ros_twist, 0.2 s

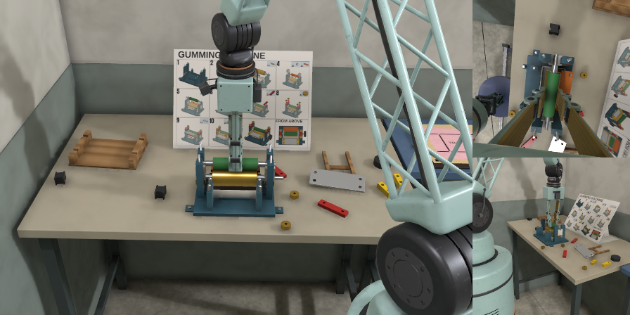R 337 -547 932, -1 0 -100, -1 -100 0, 29. Base. Camera 319 509 1627, 1 -84 -55, -100 -2 1

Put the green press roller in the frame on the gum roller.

twist: {linear: {x: 0.000, y: 0.001, z: -0.011}, angular: {x: 0.00, y: 0.00, z: 0.00}}
gripper: {position: 0.020}
cmd_vel: {linear: {x: 0.000, y: 0.000}, angular: {z: 0.00}}
